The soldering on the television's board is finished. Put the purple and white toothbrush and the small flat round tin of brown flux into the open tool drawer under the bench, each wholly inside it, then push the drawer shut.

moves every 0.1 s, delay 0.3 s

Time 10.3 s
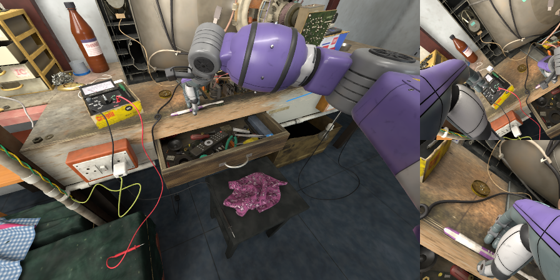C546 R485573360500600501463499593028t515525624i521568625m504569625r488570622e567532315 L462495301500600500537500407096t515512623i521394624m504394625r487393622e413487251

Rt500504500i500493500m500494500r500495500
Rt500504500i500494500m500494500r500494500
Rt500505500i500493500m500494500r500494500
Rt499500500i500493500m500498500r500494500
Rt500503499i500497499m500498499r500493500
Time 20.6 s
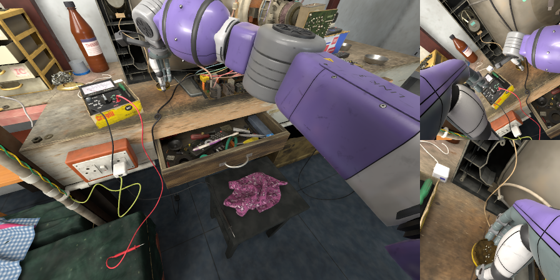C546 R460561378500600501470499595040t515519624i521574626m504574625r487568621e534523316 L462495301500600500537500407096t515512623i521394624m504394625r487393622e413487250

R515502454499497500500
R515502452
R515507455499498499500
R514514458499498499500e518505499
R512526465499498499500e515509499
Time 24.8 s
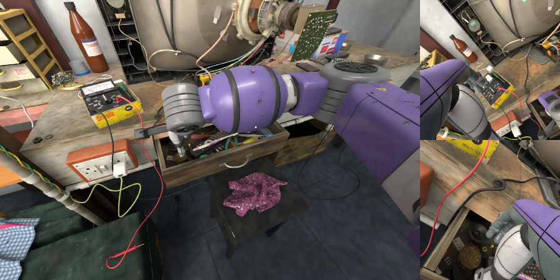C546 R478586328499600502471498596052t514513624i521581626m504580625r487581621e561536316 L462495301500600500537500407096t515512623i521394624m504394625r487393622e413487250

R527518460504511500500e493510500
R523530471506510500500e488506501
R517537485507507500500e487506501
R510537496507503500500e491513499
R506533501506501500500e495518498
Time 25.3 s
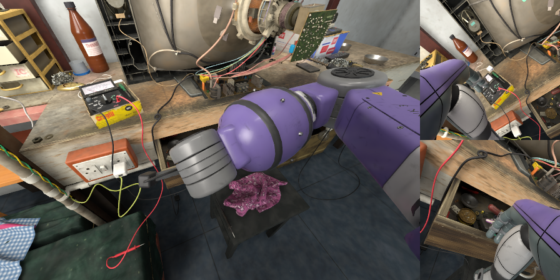C546 R492591308499600508491492599052t514513624i521581626m504580625r487581621e561539315 L462495301500600500537500407096t515512623i521394624m504394625r487393622e413487251

R504527501504501500500e497516497
R504519501503501500500e498511498
R502512501
R501506501501500500500
hold
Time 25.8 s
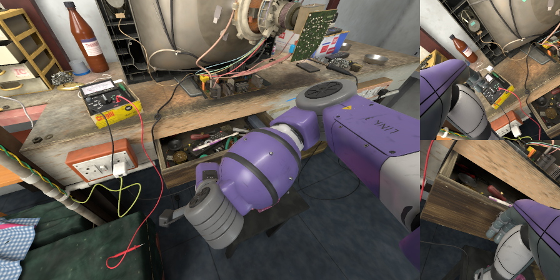C546 R496608307499598519496481598052t514513624i521581626m504580625r487581621e557546315 L462495301500600500537500407096t515512623i521394624m504394625r487393622e413487250

hold
hold
R498500505
R495500510
R493500515
R492500520
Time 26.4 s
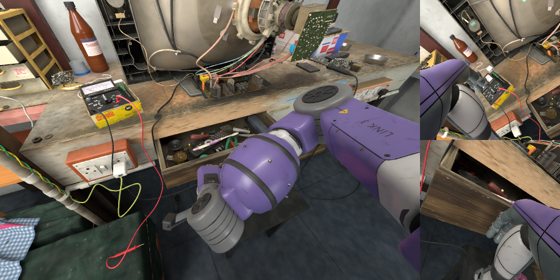C546 R497610307499598521496479598052t514513624i521581626m504580625r487581621e557547315 L462495301500600500537500407096t515512623i521394624m504394625r487393622e413487250

R490500527m501503500e503489502
R488500530m501504500
R488500532m501505500
R488500532m501505500
R488500531m501506500e497492502
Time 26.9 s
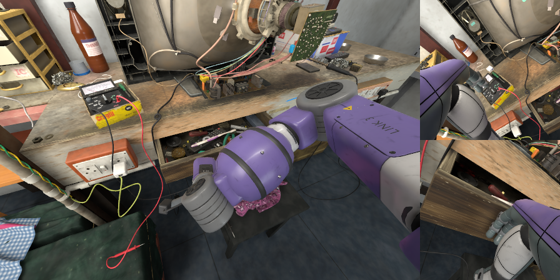C546 R492610317499598521497479598051t514513624i521581626m503577625r487581621e557544315 L462495301500600500537500407096t515512623i521394624m504394625r487393622e413487251

R487500531e495492502
R488499531m501505500e495494501
R489499528
R490499525m501505500
R491499521
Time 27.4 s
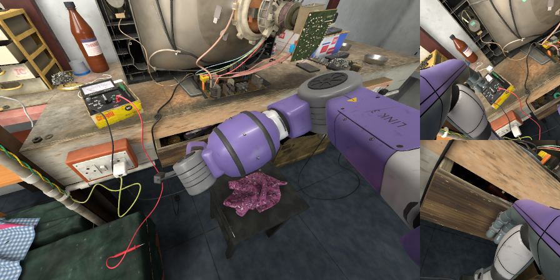C546 R487610332499598521497479598052t515513624i521581626m504579625r487581621e556542316 L462495301500600500537500407096t515512623i521394624m504394625r487393622e413487251

R493499518
R494499515
R495499511
R496500511m502507500
Rm502511500
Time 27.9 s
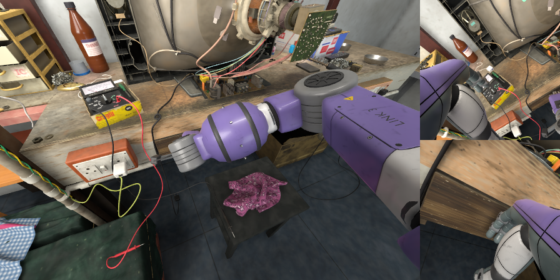C546 R482610343499598521497479598052t515513624i521581626m504580625r487581621e554541316 L462495301500600500537500407096t515512623i521394624m504394625r487393622e413487251

Rm503513500
Rm503514500
Rm504516500
Rm504517499
R497500509i500503500m504517499
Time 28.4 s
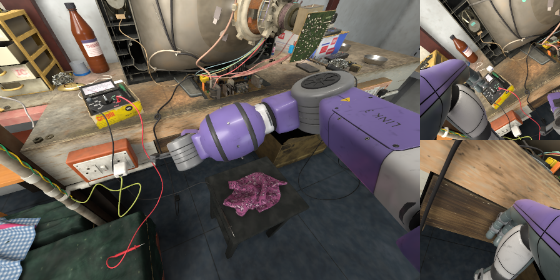C545 R481610345499597523498477597049t515513624i521579626m503574625r487581621e553542316 L462495301500600500537500407096t515512623i521394624m504394625r487393622e413487251

Rm504518499
Rm505518499
Rm505519499
Rm505519498
Rm505519498
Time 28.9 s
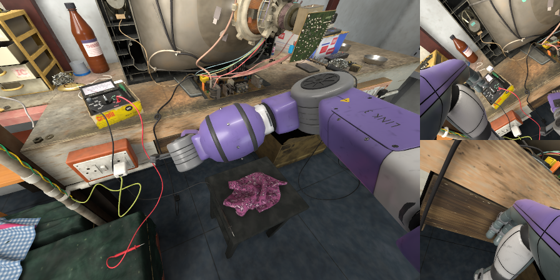C545 R481610345498597524499476597050t515513624i521580626m503576625r487581621e552542316 L462495301500600500537500407096t515512623i521394624m504394625r487393622e413487251

Ri501502500m505519498
Rm506520498
hold
Ri500501499m506520497
R497498510i500500499
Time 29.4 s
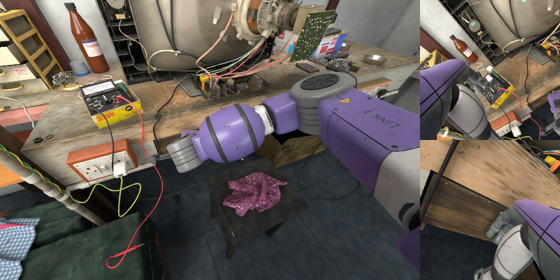C545 R481611345498597524499476597052t515513624i521581626m504579625r487581621e552543316 L462495301500600500537500407096t515512623i521394624m504394625r487393622e413487251

R499497506e501491501
R501496501i500499500m505520498e502490501
R504494492i500499501
R507493483m504513498
R509495477
R510497475m496489502
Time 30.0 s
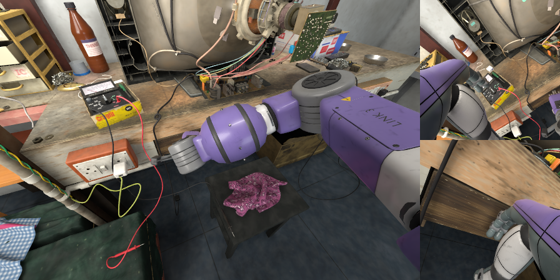C546 R482611343498597523499477597057t515513624i521581625m507589624r487581621e553542316 L462495301500600500537500407096t515512623i521394624m504394625r487393622e413487251

R509498478m495486502e503498500
R507498483m495485502
R505498488m498491501
R503499492
R501500496
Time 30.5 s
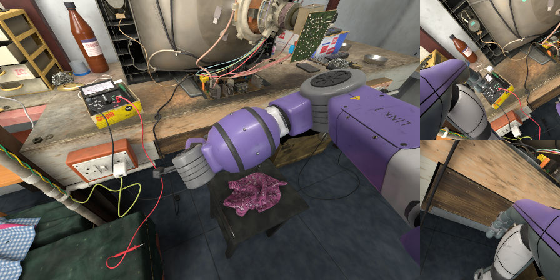C546 R487608331499598521496479598056t514513624i521580626m505587625r487581621e557541316 L462495301500600500537500407096t515512623i521394624m504394625r487393622e413487250

hold
hold
hold
hold
hold
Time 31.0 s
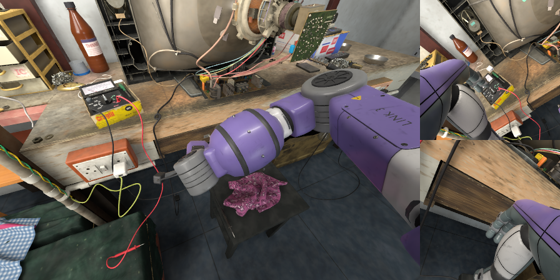C546 R488608328499598521496479598053t514513624i521580626m504580626r487581621e557541316 L462495301500600500537500407096t515512623i521394624m504394625r487393622e413487250

hold
hold
hold
hold
hold
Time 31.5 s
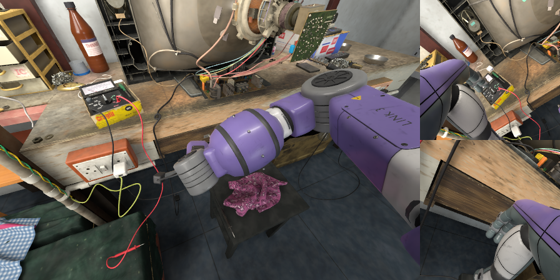C546 R488608328499598521496479598053t514513624i521580626m504580626r487581621e557541316 L462495301500600500537500407096t515512623i521394624m504394625r487393622e413487250

done
